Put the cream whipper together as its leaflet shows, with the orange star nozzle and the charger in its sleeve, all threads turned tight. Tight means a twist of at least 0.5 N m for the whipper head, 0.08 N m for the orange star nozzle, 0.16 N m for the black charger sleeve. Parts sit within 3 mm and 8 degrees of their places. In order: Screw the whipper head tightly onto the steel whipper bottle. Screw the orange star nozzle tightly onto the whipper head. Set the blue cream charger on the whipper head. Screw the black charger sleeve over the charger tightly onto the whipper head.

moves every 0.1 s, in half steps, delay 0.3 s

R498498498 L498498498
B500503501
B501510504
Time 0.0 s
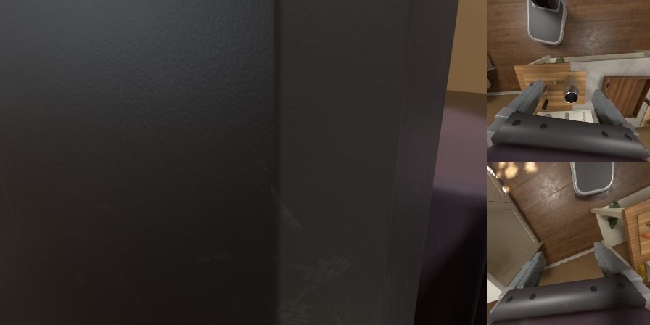C520 R627536351500600500419500558094e589427326 L485522417500600499419500558094e478413371

B502520508
B503530512
B503540515
R493496505 B503549518
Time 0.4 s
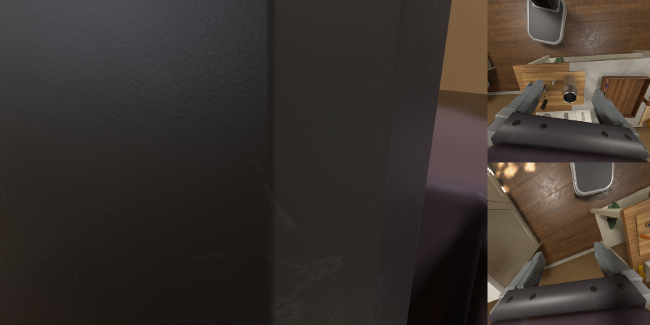C520 R624537354499600500418499557094e586427329 L482521418500600500418500557094e474413374

B504556522
B505561524
B505565525
B504568526
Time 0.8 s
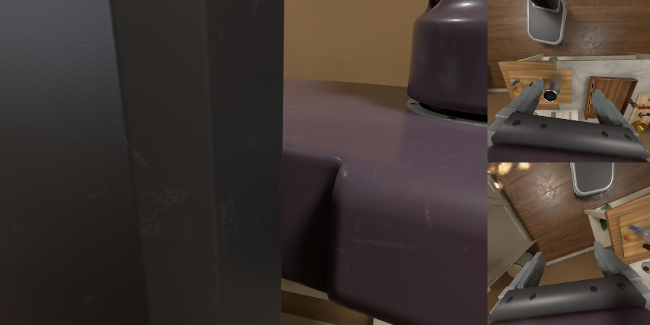C520 R609536371500600500416500554094e574426341 L463522429500600499416500554094e461413381

L498500498 B504569527
B505568527
B505566526
B504563524
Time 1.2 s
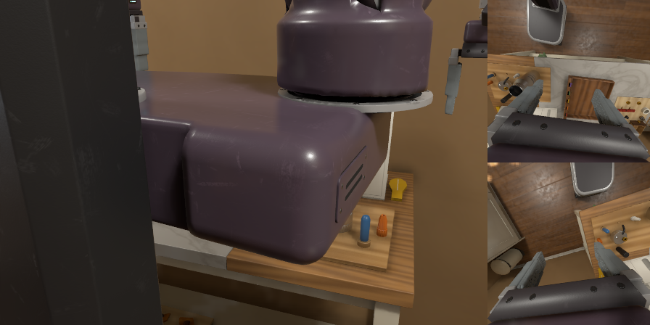C520 R583536396500600499412500547094e551427363 L433522443500600499412500547094e435413395

B504557522
B504551519
B504542516
B503533513
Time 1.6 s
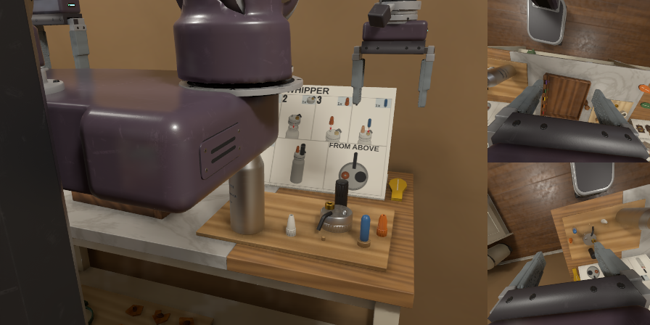C520 R554536419500600499409500540094e525427384 L401522455500600499408501540094e407413407

B502523509
B501514505
hold
hold
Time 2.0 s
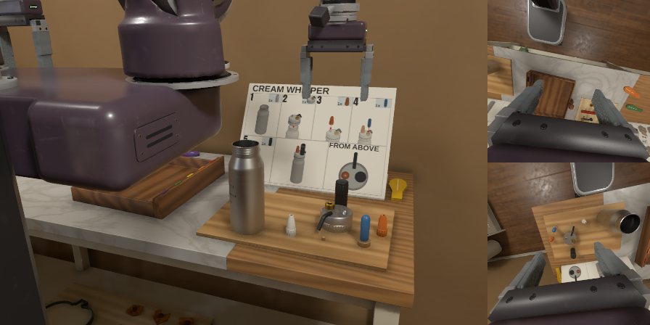C520 R536536432500600499407500536094e507427397 L382522461501600499407501536094e389413414

hold
hold
hold
hold
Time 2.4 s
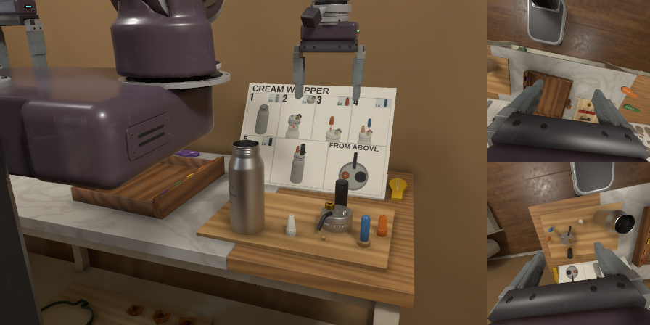C520 R535536433500600500407500536094e504427399 L380522461500600499407500536094e385413415

L498500500
L501504504
L504516514502500502500
L506530527505502503500
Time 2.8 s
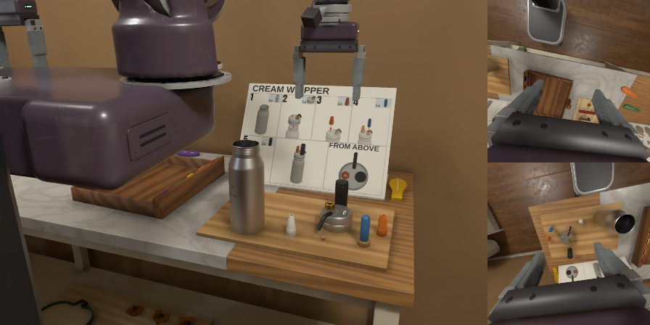C520 R534536433500600499407500536094e504427399 L380522461500600499407501536094e385413415

L510544539507504505500
L517558548509504505500
L528572555512504502500
L542588555514506500500e520550596
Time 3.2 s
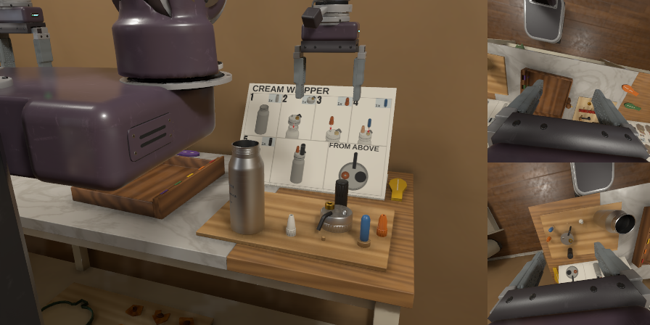C520 R534536433500600500407500536094e504427399 L381527466498600501407498536094e385414420

L556602551516508496500e529564603
Re502502502 L575614542517510490500e539580606
L593624529518514483500e552598598
L616626518521526477500e565612586
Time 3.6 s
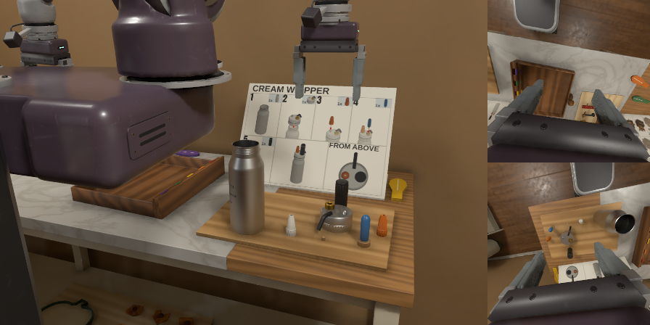C520 R534536433500600500407500536094e504426399 L390547479497599510409493540094e389427444

L645614508530544469500e573616570
L659588497537558462500e576614550
L664566477538564458500e575612532
L661550451536562454500e575614518
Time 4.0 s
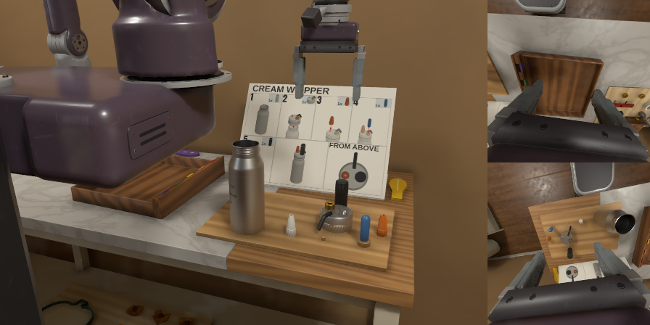C520 R534536433500600499407500536094e504427399 L410571484511597520415498552094e398443459

L647536426533556451500e572616508
L626522407527550450500
L605510398523542450500
L580498396517536451500
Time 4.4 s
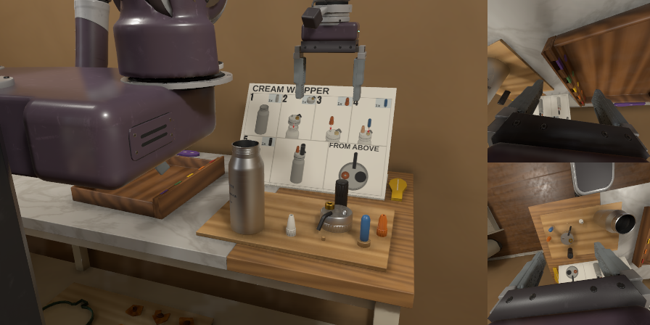C520 R534536433500600499407500536094e504427399 L444585478548582531446500584094e416466467

Re503502504 L557492401514530456500e537590479
L538488412510522460500
L524486426507516467500
L514486441505512475500
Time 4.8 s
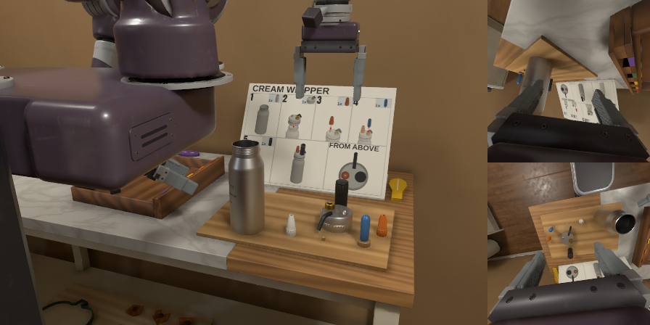C520 R535536433500600499407500536094e504427399 L465587458580556523472500596094e429488463

L507488461503508481500
L501494478
L499496490499502494500
L497498496500502498500
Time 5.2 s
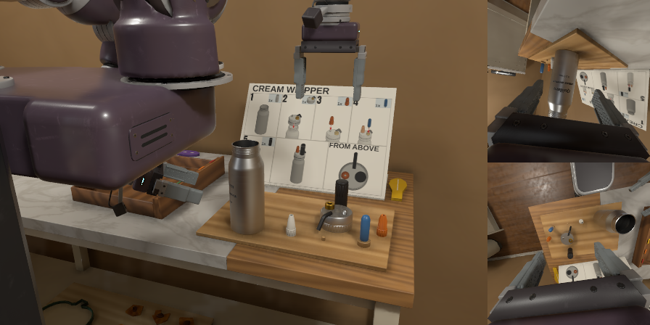C520 R535536433500600499407500536094e504427399 L470585444591538516483500598094e434501457

hold
hold
hold
hold
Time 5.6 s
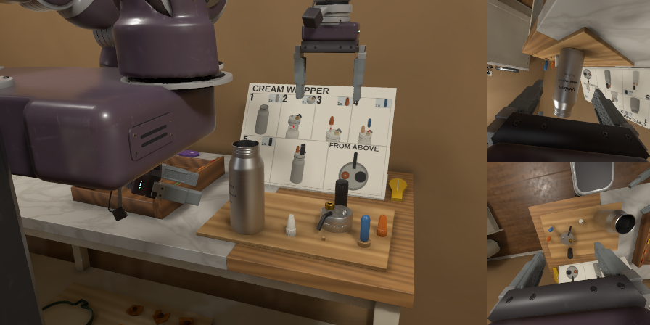C520 R535536433500600500407500536094e504427399 L470585442593534515484500599094e435503456

L498498498
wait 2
R500510502500492500500 L508496499
R503524506500482500500 L518496501
R507540509500462500500 L531498504
R508552511502442500500 L535498505
R505562507502426500500 L531498506
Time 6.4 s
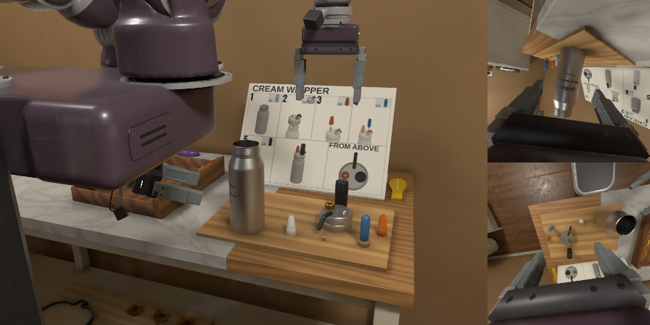C520 R535538434500600499405500532094e504427400 L471584442593534515484500599094e435503456

R503566508502416498500 L521498503
R499568506500412498500 L512496500
R497568505500412498500
R499568506502412498500
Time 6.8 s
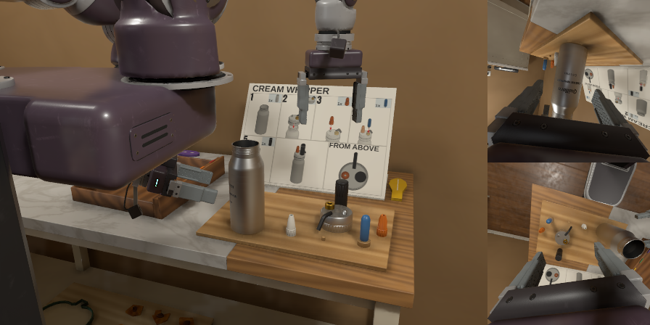C520 R537550436499600500401499487094e509434405 L478585443593534515484500599094e441501452

R501570506502412500500
R505572509502412500500
R510574511502412498500
R514574516502412498500
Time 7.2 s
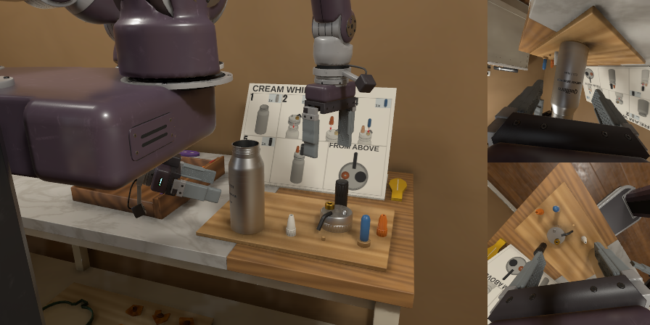C520 R537565438500600499429499430094e514445412 L480584444593534515484500599094e442500451

R519572520502414498500 L498500498500500498500
R523568523502420500500
R525560523502432500500 L498498500
R519544518502454498500
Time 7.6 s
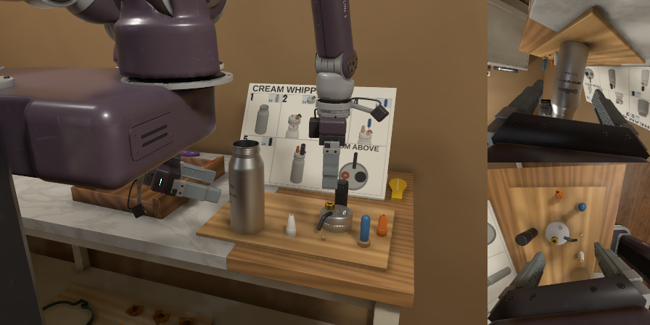C520 R540583442500600499494499400094e521463420 L480584443593534515484500599094e442500451

R512526510502474498500
R505512505502488498500 L498498498
R500504502
R498500500500498500500
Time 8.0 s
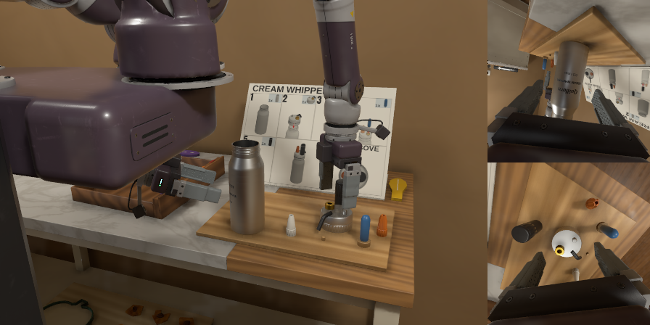C520 R544593445499600499529500404094e523472422 L480584444593534515484500599094e442500451

hold
hold
hold
hold
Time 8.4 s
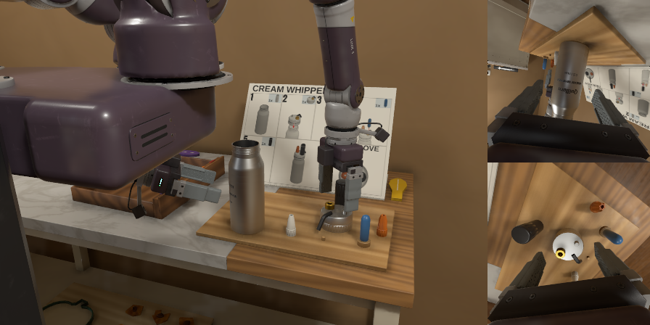C520 R545595446499600500533500405094e524475422 L480584444593534515484500599094e442500451

hold
R496496499
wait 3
R498496498 L506498499
R498498498 L514500502
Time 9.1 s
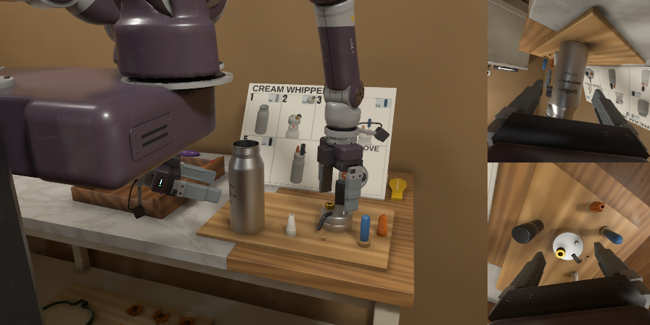C520 R545594446500600500532500405094e524475422 L480584444593534515484500599094e442500451

R498504498 L527502504
R496512501 L537504507
R496524501 L546506508
R496534501 L546506508
R498540498 L543506504
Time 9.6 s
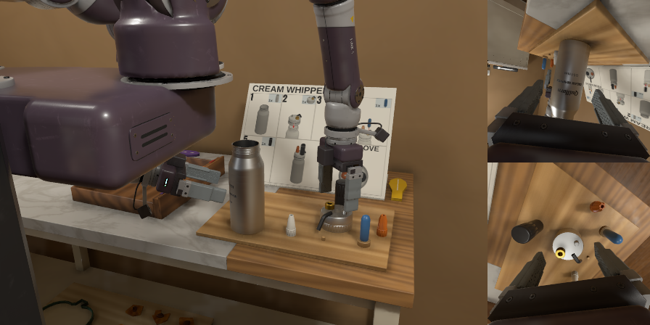C520 R545595446500600500532500405094e524475422 L483585444593534515484500599094e444500449

R498538498 L537504505
R498528498 L527502502
R498514500502500498500 L516500502
R498504500
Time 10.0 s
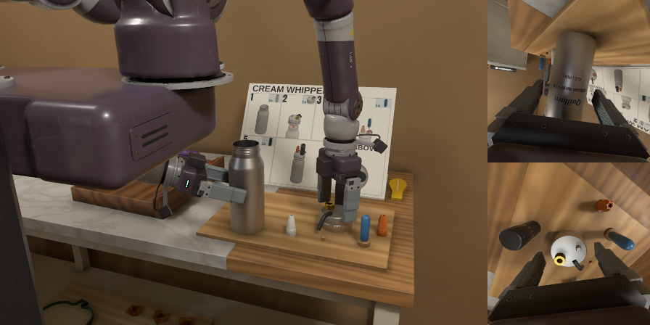C520 R545602446499600499532500405094e524482423 L494586446593533515484500599094e448500445

hold
hold
R498498498500500500460 L498498500500500500460
R498498498500500500460 L498498500500500500460
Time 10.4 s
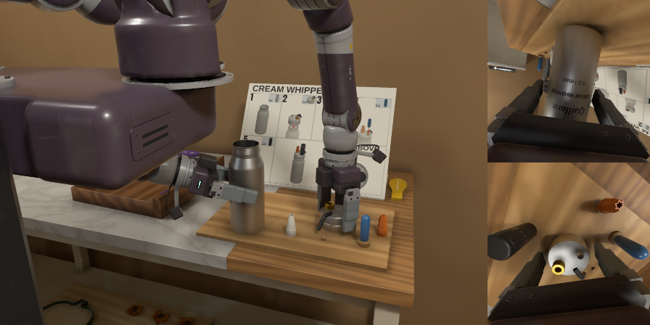C520 R545606446500600500532500405094e524486424 L498587447593534515484500599094e450499443

R498498498500500500460 L498498500500500500460
R498498498500500500460 L498498498500500500490
R498498498500500500490 L498498498500500500490
R498498498500500500490 L498498498500500500490
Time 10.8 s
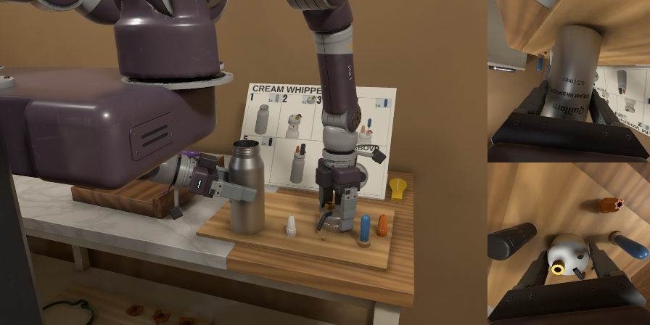C520 R545606446500600500532500405069e524486424 L498587447593534515484500599075e450499443

R498498498500500500490
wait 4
R498488498
R496476499
R492452499
R485430496500498500500
R471412494500494500500
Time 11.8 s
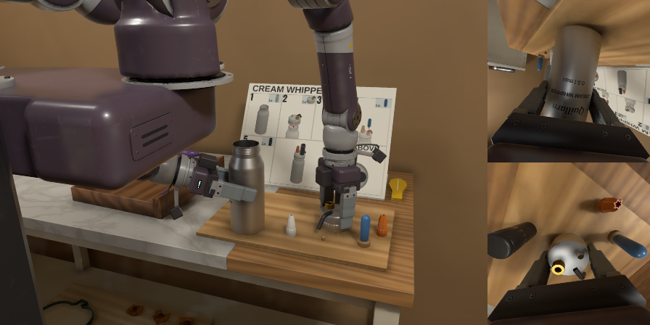C520 R545605446500600500532500405070e524485424 L498587447593534515484500599076e450499443

R454402490500490500500
R444398488498486500500
R440398488498484500500
R436402489498480500500
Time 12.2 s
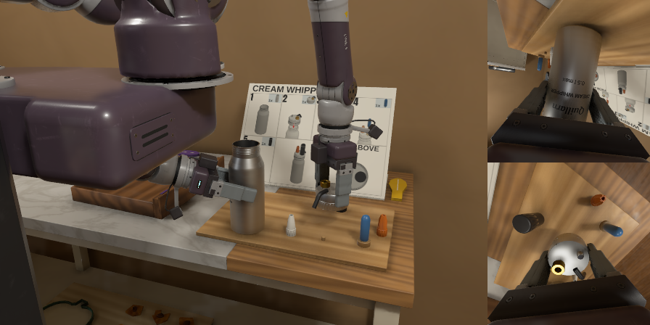C520 R540590445501600501535501406070e522472423 L498587447593534515484500599076e450499443

R434404487498476502500
R430408488498470502500
R424412491498464502500
R412424494498456502500
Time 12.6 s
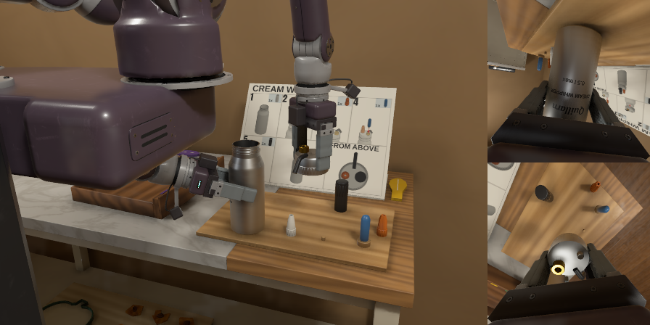C520 R528569443502600501547500412070e511451419 L498587447593534515484500599076e450500443

R404440495498450502500
R402464496500450502500
R409484497500456502500
R431494498500470502500
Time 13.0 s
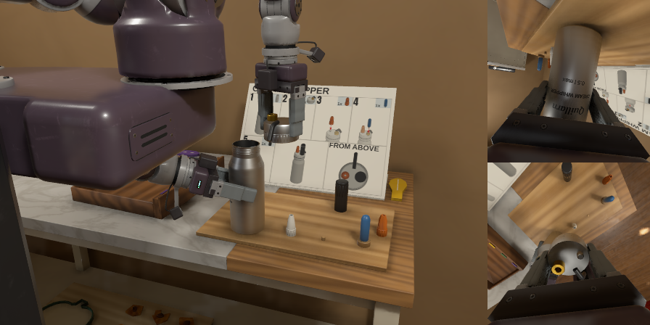C520 R511553441501600500570499428070e498435412 L498587447593534515484500599076e450500443

R457496498500484502500
R477498497
R488498500500498500500
hold
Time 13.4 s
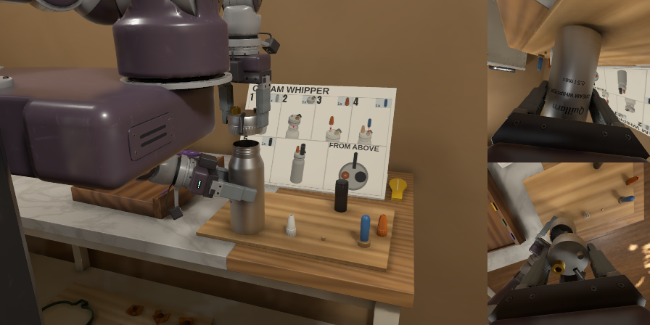C520 R495549441501600500586500450070e486430409 L498587447593534515484500599076e450500443

R496496499
hold
hold
R498498498
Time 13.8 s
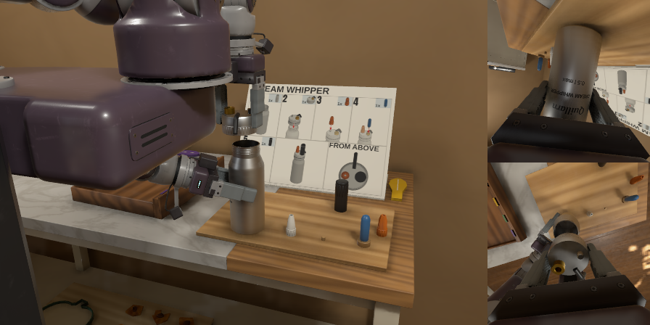C520 R493549441500600500587500451070e485430409 L498587447593534515484500599076e450499443

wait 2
R498500502
R501504508
R507512517
R509518521
R509522521
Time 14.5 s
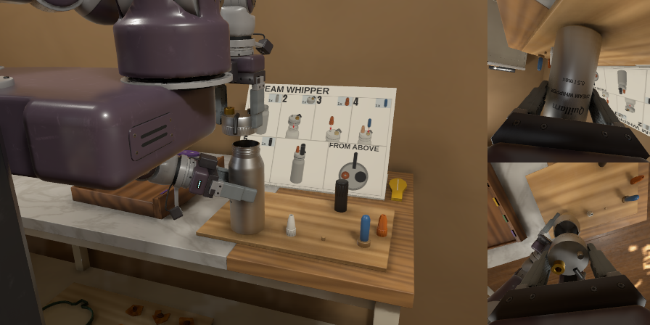C520 R493550442500600500587500451070e485431410 L498587447593534515484500599076e450500443

R507522517
R503520510
R500518502
R498516498
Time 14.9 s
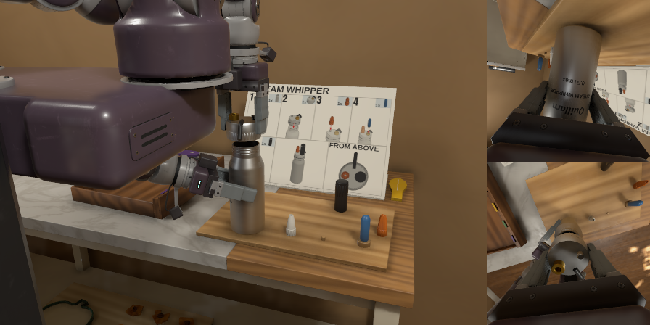C520 R495555446500600500587500451070e487435416 L498587447593534515484500599076e450499443

R498512498
R498508498
R498504498
hold
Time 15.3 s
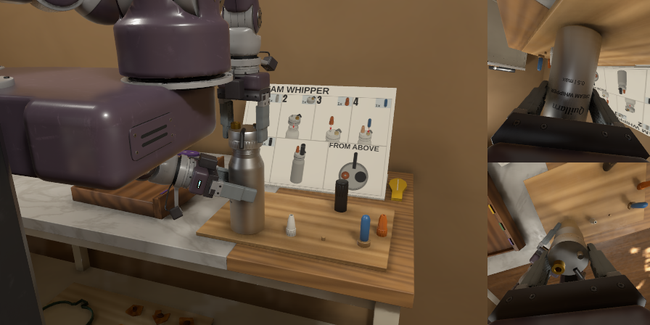C520 R495559447500600500587500451070e487438418 L498587447593534515484500599076e450499443

hold
R498500498500524500500
R498500498500554500500
R498500498500582500500
R498500498500600500500
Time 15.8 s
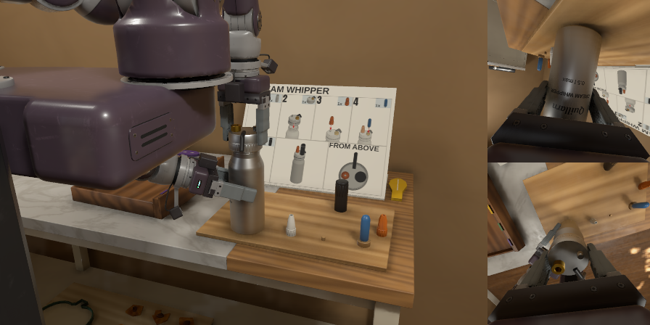C520 R496560447500600500587500451070e488439419 L498587447593534515484500599076e450499443

R498500498500608500500 L498498498500500500500
R498500498500610500500
R498500498500612502500
R497500496500612502500
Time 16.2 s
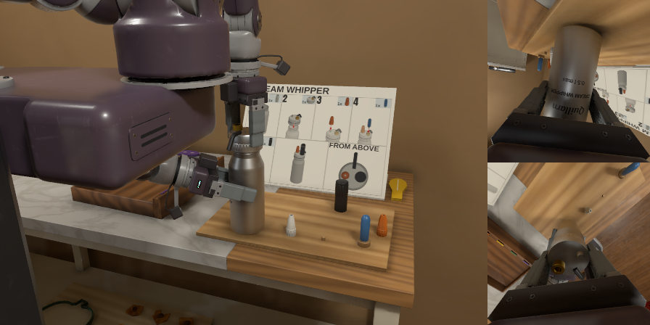C520 R496560447500600500549500413070e488439419 L498587447593534515484500599076e450499443

R497500496500612500500
R497500496500610500500
R497500496500612500500 L498498500
R497500496500612502500
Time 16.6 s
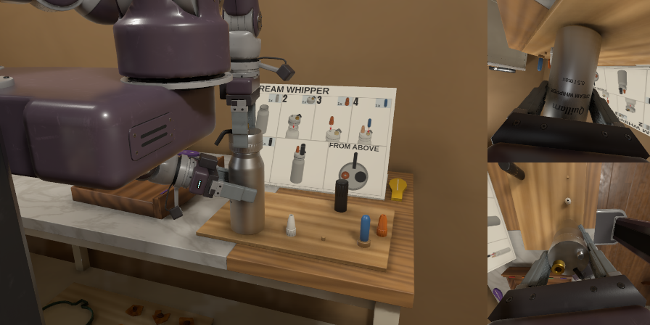C520 R496560447500600500459500409070e488439419 L498587447593534515484500599076e450499443

R497500496500610502500
R497500496500610502500
R495500497500612502500
R495500497500612502500
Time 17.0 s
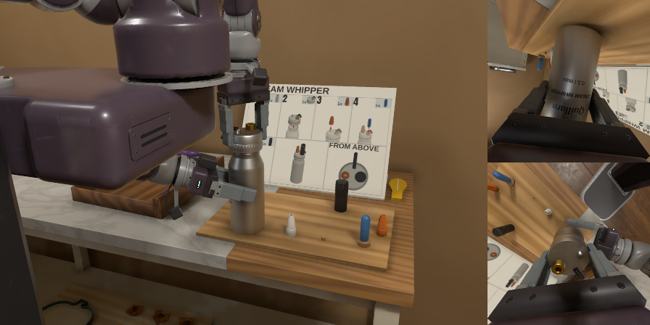C520 R496560447501600501409501459070e488439418 L498587447593533515484500599076e450500443

R495500497500610502500
R495500497500610502500
R495500497500612502500
R495500497501612504500
